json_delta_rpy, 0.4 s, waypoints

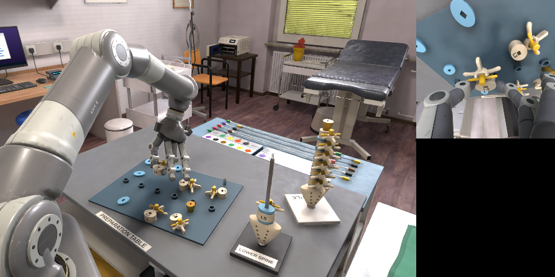R 489 417 866, -41 -8 -91, 13 -99 3, 40, tips 0 -33 176, 30 115 164, 0 30 178, -30 113 167. Base. Camera 111 -409 1405, 52 74 -43, 82 -57 1

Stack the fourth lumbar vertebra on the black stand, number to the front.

{"arm": {"position": {"x": 13.0, "y": -54.7, "z": 107.2}, "rotation": {"roll": 0.1, "pitch": 0.0, "yaw": 0.1}, "grip": 0.17, "thumb": {"thumb_x": 0.0, "thumb_y": 10.8, "thumb_z": -2.6}, "index": {"index_x": 0.0, "index_y": -12.8, "index_z": 8.5}, "middle": {"middle_x": 0.0, "middle_y": -17.0, "middle_z": -4.3}, "ring": {"ring_x": 0.0, "ring_y": -7.2, "ring_z": 4.3}}, "base": {"forward": 0.1, "left": 0.0, "turn_left": 0.0}}
